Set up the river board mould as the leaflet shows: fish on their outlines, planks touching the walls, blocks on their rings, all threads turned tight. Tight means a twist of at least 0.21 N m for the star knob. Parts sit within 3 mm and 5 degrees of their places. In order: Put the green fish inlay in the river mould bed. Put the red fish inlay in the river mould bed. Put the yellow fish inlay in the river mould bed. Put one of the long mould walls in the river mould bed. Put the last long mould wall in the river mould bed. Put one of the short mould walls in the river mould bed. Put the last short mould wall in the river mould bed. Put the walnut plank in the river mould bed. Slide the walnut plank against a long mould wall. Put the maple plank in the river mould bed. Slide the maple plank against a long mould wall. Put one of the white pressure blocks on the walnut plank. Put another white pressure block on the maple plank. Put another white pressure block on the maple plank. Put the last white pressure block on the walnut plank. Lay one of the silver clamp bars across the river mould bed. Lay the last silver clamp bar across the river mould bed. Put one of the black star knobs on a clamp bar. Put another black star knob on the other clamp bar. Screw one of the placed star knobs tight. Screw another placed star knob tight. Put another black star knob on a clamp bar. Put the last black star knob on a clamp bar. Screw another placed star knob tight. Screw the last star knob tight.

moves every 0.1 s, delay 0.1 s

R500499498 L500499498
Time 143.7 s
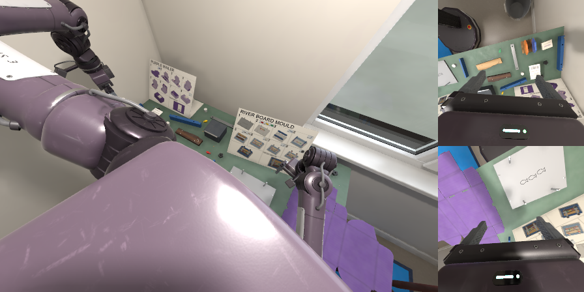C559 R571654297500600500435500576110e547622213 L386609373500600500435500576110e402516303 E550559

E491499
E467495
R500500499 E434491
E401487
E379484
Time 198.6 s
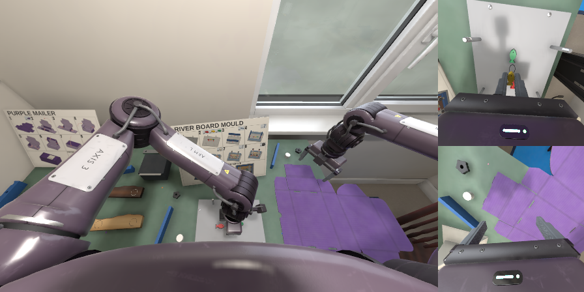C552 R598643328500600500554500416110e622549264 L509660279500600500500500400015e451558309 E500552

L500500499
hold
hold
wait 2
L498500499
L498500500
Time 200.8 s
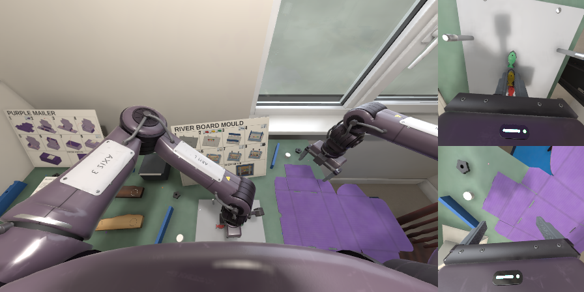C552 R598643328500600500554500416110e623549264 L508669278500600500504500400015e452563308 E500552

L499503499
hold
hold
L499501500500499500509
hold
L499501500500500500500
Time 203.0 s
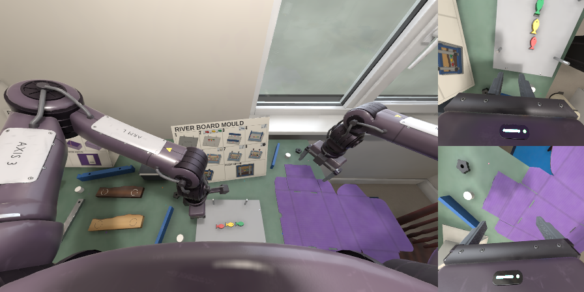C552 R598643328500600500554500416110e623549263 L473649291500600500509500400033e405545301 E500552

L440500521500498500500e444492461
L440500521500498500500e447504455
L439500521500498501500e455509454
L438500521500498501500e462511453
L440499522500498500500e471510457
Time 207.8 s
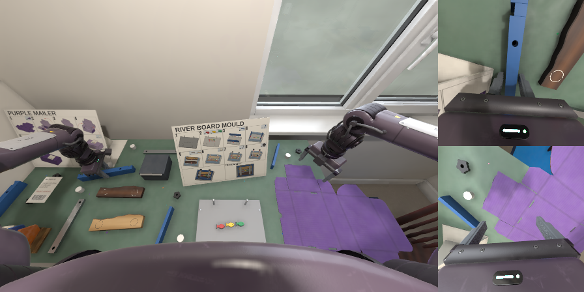C552 R598643328500600500554500416110e624549264 L356670335500600500522500402033e379558276 E500552

hold
hold
hold
hold
L501494499
L501488499
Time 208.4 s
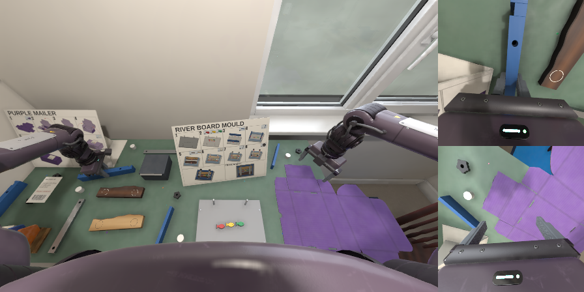C552 R598643328500600500554500416110e624549263 L356669335500600500522500402021e378558275 E500552

L504475498501498500500
L510463496500495500500
L525456493500487500500
L540454489500479500500
L552453486500472500500
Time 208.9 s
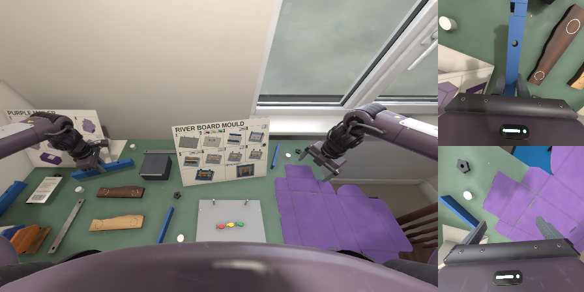C552 R598643328500600500554500416110e624549263 L366650333499600501540501408021e372550264 E500552

L559454485500468499500
L562455484499467499500e497490490
L562455484499466499500e501490500
L562458484499466500500e503487506
L563465483500466500500e507477512
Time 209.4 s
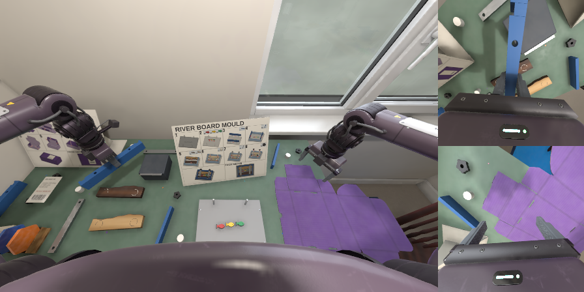C552 R598643328500600500554500416110e623549264 L399626325499600501586501449021e370545258 E500552

L563478483500466499500e511474518
L562489483499466499500e514477524
L562496483499466499500e518480530
L562499484500466499500e524480534
L562501484500467499500e529478536
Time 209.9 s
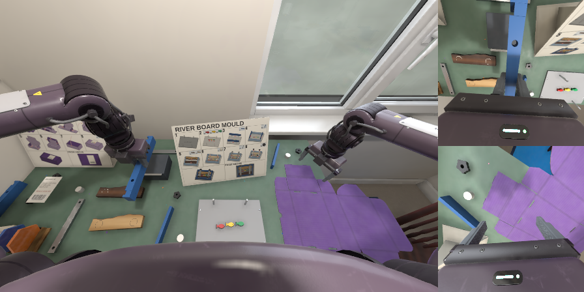C552 R598643329500600500554500416110e623549264 L432620317499600501599501511021e378533271 E500552

L563501483500467499500e535481539
L563500483500466499500e538488540
L563502483499466499500e543494541
L562510483499466499500e547500541
L562519483500466499500e554510541
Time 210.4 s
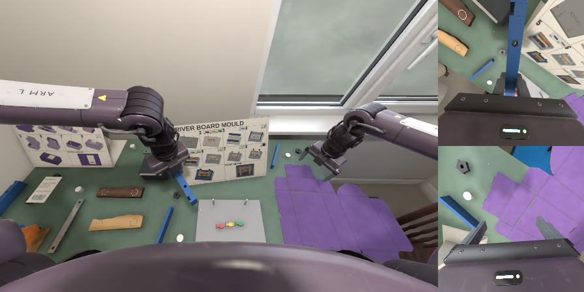C552 R598643328500600500554500416110e623549264 L466622309499600501573501569021e399526292 E500552

L562529484500466499500e559520539
L561537484500467499500e562528534
L559540484500468499500e561534527
L555539484500470499500e559535518
L544533487501475499500
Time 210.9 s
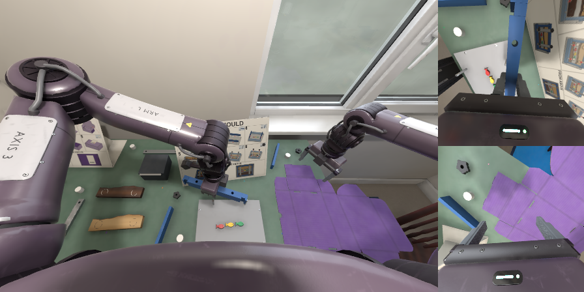C552 R598643328500600500554500416110e623549263 L498641301499600500520500598021e432541309 E500552

L532526490501481499500
L519516494500489499500
L508508497500495499500
L502502499
L500500499
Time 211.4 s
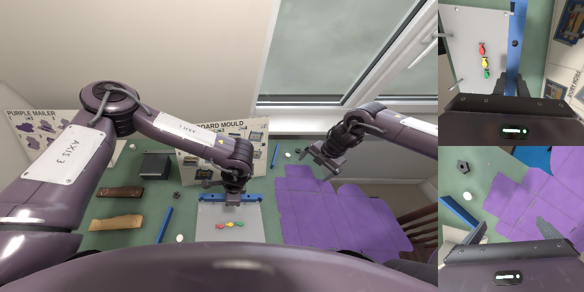C552 R598643328500600500554500416110e623549263 L508649299500600500500500600021e442549310 E500552

hold
hold
hold
hold
L498499499
L497499499
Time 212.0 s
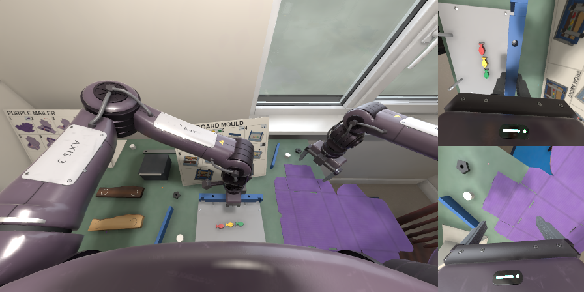C552 R598643328500600500554500416110e623549263 L508649299500600500500500600021e442549310 E500552

hold
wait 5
L499500500
L500500500
L500501499
L500502499
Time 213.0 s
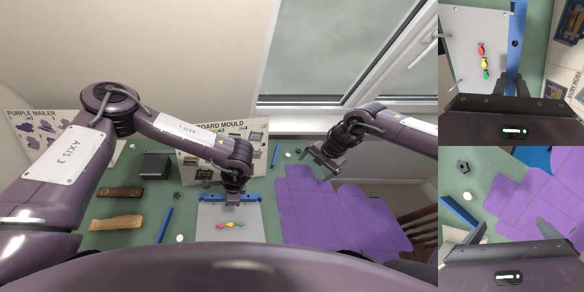C552 R598643328500600500554500416110e623549263 L508650299500600500500500600021e442550310 E500552

L499503499
L499503499500499500500
L499502499
L499500499500500500500
hold
